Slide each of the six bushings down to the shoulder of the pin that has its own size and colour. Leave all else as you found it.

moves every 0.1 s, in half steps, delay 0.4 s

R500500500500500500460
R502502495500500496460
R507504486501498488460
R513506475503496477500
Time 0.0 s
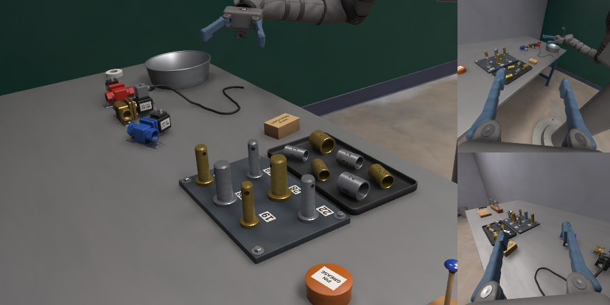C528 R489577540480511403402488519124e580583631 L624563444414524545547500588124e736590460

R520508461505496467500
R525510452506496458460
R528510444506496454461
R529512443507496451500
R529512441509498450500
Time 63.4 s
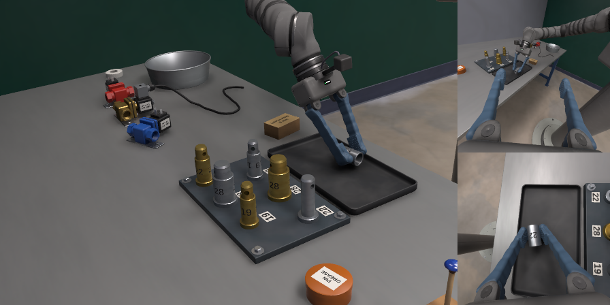C528 R544617458536584460426500433027e510553566 L624564444414524545547500588124e736590460

R473470459531480536500
R471470458530480539500
R471472458529480540500
R471472458527480541500
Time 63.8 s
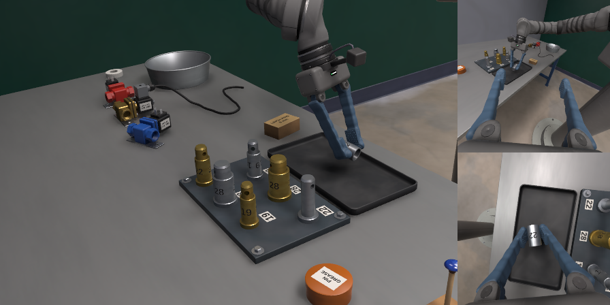C528 R542612454528593474432500427027e509548553 L624564444414524545547500588124e736589460

R470474457527480541500
R469474455525480541500
R469474455525480541500
R468476453523478542500
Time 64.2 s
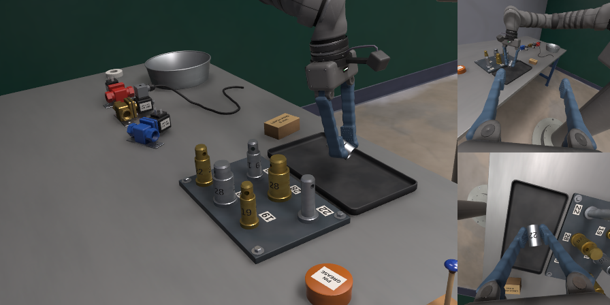C528 R538608448511599492440500420027e512539534 L624564444414524545547499588124e736589460

R468476453521478543500
R470476452519478544500
R470476452519480544500
R469476450518480545500
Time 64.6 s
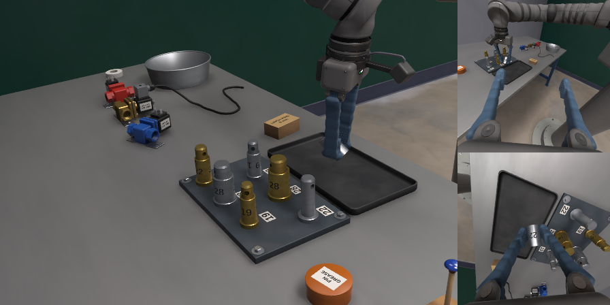C528 R533604441489599507449500414027e519530517 L624564444414524545547499588124e736589460

R469478450516480545500e583472426
R469480450516478545500e586478431
R468480448514478546500
R468482448511478545500
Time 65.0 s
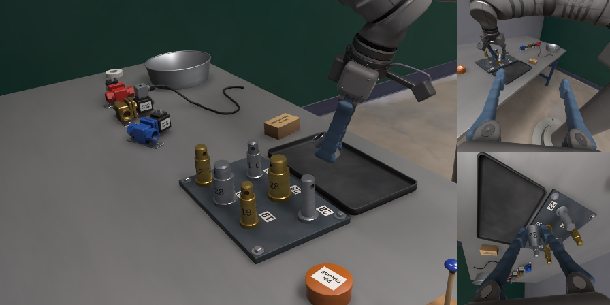C528 R528601434466593515460500408027e530523503 L624564444414524545547500588124e736589460

R468484448511480545500
R472488451508480542500
R478496460507482536500
R484502470504486529500
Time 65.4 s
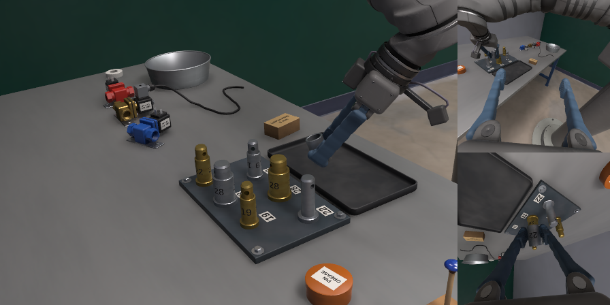C528 R523598426443580519470501405027e543519491 L624564444414524545547500588124e736589460

hold
hold
hold
hold
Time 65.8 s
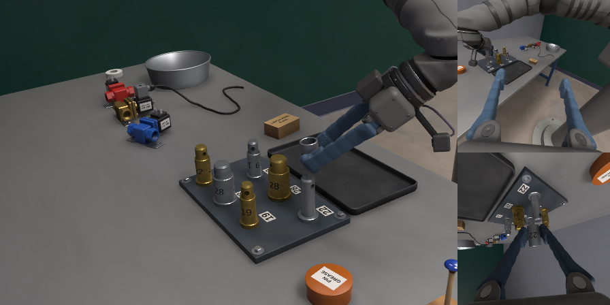C528 R518595418424564516480500402027e555522484 L624564444414524545547499588124e736589460

hold
R499508498501500502500
R499516498
R501522497
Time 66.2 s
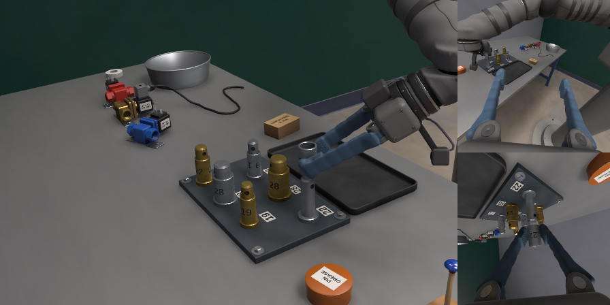C528 R517596416419558513483500401027e558524483 L624564444414524545547500588124e736590460

R502524499
R500530500
R500540500
R500552500
R500562500
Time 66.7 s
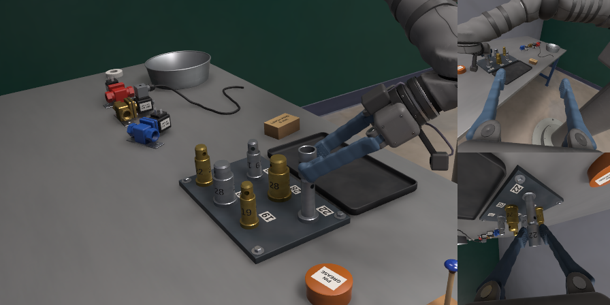C528 R517598416419557514483500401027e560526483 L624564444414524545547499588124e736590460

R500564500500498500500
R500562500
R500548500
R500536500
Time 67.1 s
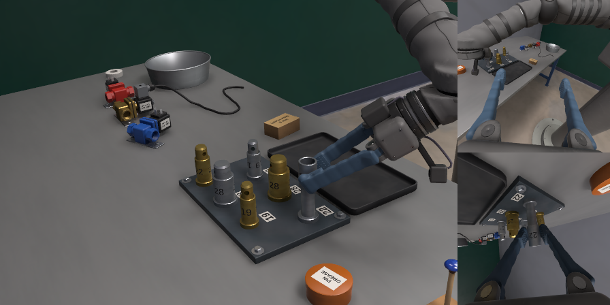C528 R517603416419557514483500401027e562531482 L624564444414524545547500588124e736590460

R500522500
hold
hold
hold
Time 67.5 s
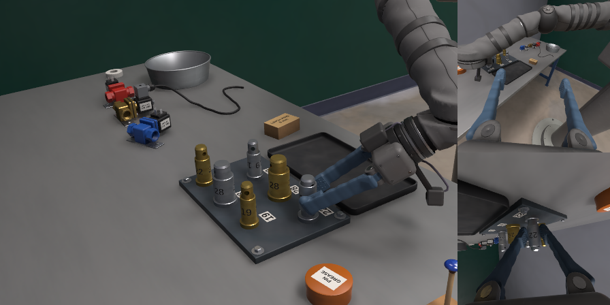C528 R517613416419557514484500401027e566539482 L624564444414524545547500588124e736590460

hold
R500504500500500500512
hold
hold
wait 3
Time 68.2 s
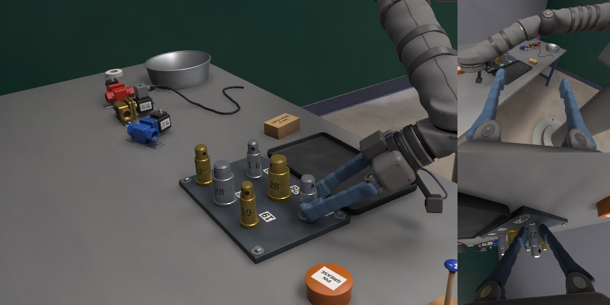C528 R517615416419557513484500401026e567542482 L624563444414524545547500588124e736590460

R508492499
R519478498
R537458495
R555436491
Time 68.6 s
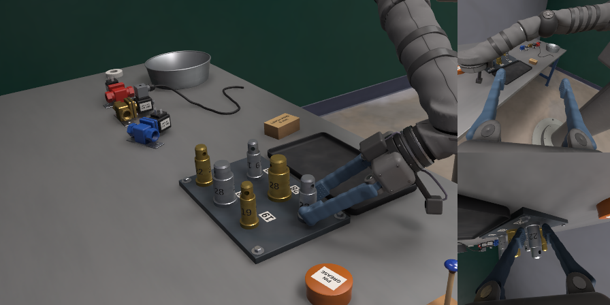C528 R517616416419557513484500401039e567542482 L624564444414524545547500588124e736590460

R571420488
R582408488
R587404488
R587404488
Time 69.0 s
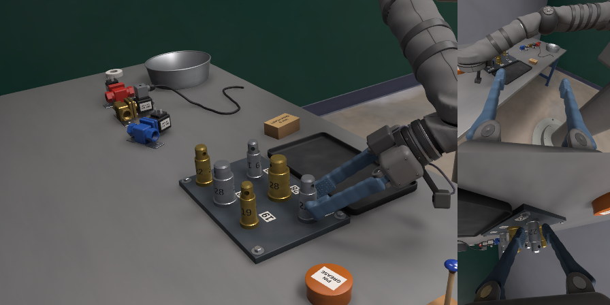C528 R520612416419557513484500401039e567539482 L624564444414524545547499588124e736590460

R576416488e534448487
R561434490
R541456493
hold
